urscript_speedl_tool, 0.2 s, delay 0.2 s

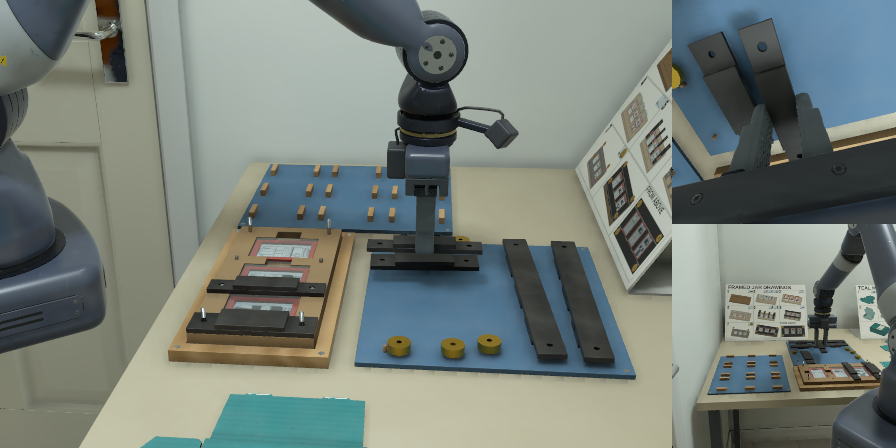R 98 418 919, 0 100 0, -10 0 -100, 23. Base. Camera 480, -1 40 92, 100 2 0

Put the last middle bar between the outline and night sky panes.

speedl(in_tool([-0.221, -0.014, -0.002, 0.00, 0.00, 0.00]), a=5)
rq_move(210)
set_base([0.000, 0.000, 0.00])
